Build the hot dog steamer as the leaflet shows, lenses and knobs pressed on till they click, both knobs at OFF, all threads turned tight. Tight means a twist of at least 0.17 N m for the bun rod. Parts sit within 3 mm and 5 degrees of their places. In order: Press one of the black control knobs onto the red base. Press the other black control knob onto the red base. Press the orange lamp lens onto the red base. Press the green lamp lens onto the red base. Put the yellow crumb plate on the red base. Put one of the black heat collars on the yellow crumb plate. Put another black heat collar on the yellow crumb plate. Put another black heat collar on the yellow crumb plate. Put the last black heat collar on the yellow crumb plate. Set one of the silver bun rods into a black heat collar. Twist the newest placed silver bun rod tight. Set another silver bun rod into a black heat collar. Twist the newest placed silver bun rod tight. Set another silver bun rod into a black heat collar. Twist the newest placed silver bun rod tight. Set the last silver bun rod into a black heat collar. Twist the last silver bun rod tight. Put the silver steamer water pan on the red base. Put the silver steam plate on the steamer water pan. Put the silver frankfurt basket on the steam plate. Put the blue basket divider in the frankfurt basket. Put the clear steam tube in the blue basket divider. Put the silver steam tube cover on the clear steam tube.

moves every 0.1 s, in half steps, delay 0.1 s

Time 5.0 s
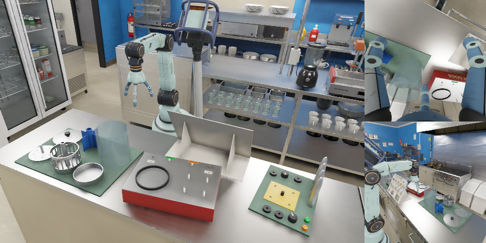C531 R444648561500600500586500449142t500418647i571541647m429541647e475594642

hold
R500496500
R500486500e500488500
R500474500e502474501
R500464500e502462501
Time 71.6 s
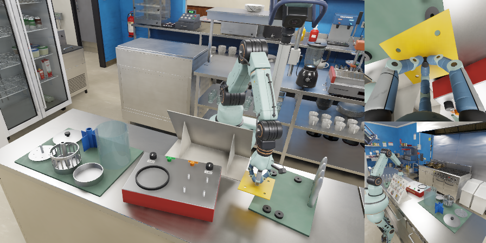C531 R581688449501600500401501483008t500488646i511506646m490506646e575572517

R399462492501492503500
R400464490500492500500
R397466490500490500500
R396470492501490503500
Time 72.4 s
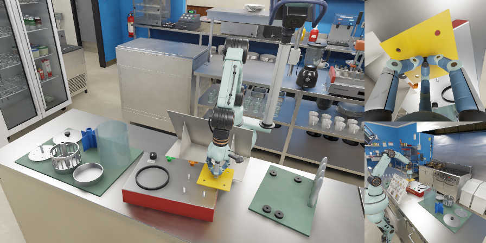C531 R536676445501600500405501469008t500488646i511506646m490506646e557572519

R419498495499492502500
R442500497499494502500
R466500496
R487500498
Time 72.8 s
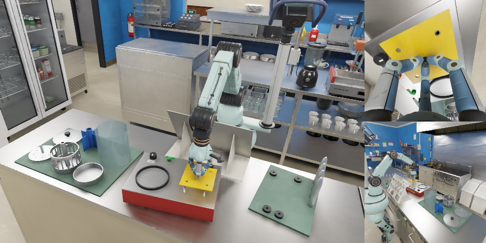C531 R520676444500600500407500464008t500488646i511506646m490506646e550575517

R498498499502500501500
hold
hold
R500512500
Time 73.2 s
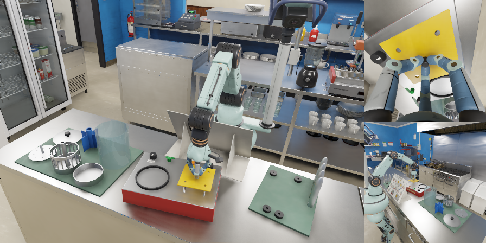C531 R519676443500600500407500463008t500488646i511506646m490506646e549576516

R498522499501498503500
R498524499
R500522500502498501500
R500516500
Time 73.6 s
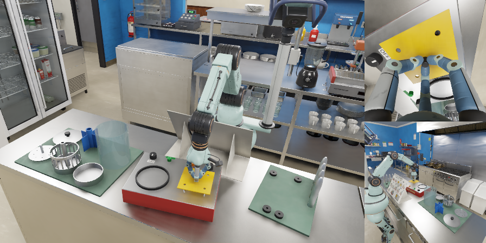C531 R519680443499600501407499463008t500488646i511506646m490506646e549577515

R500512500
hold
hold
hold
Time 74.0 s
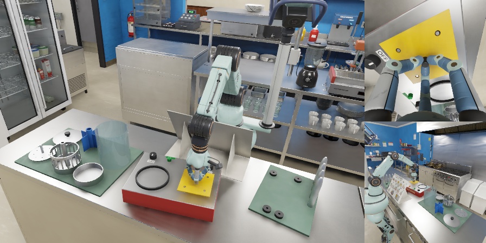C531 R519682443499600501407499462008t500488646i511506646m490506646e548578514

R500514500
R498528499
R498530499
R500522500
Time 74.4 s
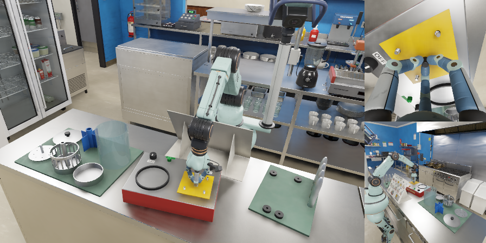C531 R519686443499600501407499462008t500488646i511506646m490506646e548579513

R502512501
hold
R500498500
hold
Rt500511494i486492492m515493491
Rt500504498i495497497m505497497
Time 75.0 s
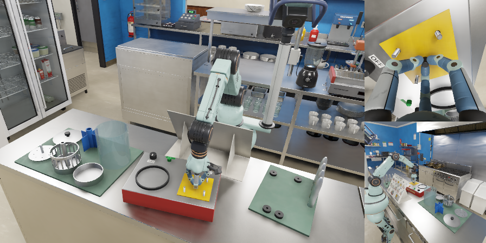C531 R519688443499600501407499462008t500488646i511506646m490506646e548581512

Rt500499500i501501500m499500500
Rt500497500i502502500m497501500
Rt500495500i504502500m496502500
Rt500482500i515509500m484509500
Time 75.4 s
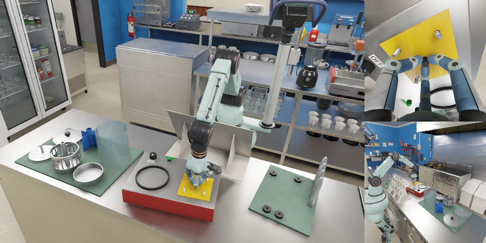C531 R519688443499600501407499462012t500485646i513507646m488507647e548581512

Rt500484500m485509500
Rt500489500
hold
hold
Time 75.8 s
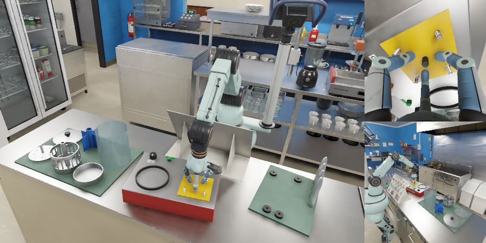C531 R519688443499600501407499462045t500469646i526515646m474515647e548580512

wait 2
R500498500
R500486500
R502474501
R517468504500504500500
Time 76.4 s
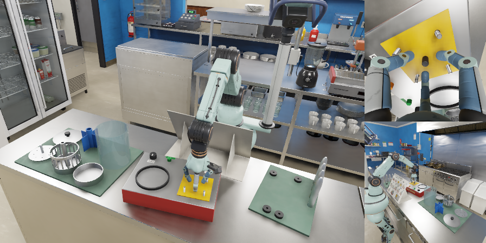C531 R519687443499600501407499462048t500468646i528516646m472516647e548580512

R537468506500506500500
R565476504500506500500
R587486497500506500500
R601500487500506500500
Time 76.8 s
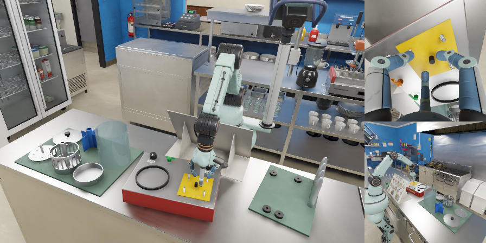C531 R526681444499600501406499465048t500468646i528516646m472516647e552576515

R604514479
R603526476499504497500
R606532476499506497500
R602532478
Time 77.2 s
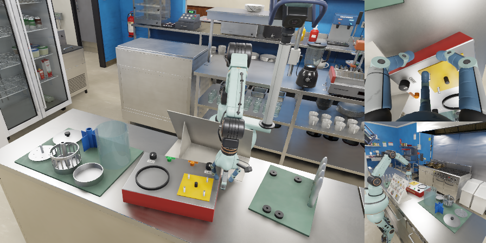C531 R549683440499600501405499469048t500468646i528516646m472516647e561575513

R604534479498504499500
R604536479498506499500
R602536478498506499500
R598534477499504497500
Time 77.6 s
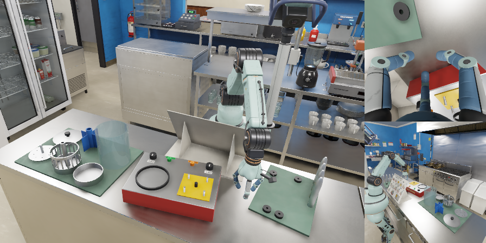C531 R571691436499600501404499473048t500468646i528516646m472516647e571579508

R590532482499504497500
R568526486498504499500
R543516491
R519506496
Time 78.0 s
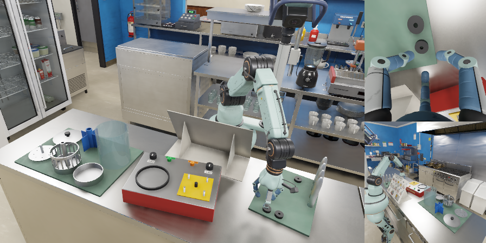C531 R590698432499600500403500476048t500468646i528516646m472516647e579585503

R506502499
hold
hold
R499510502
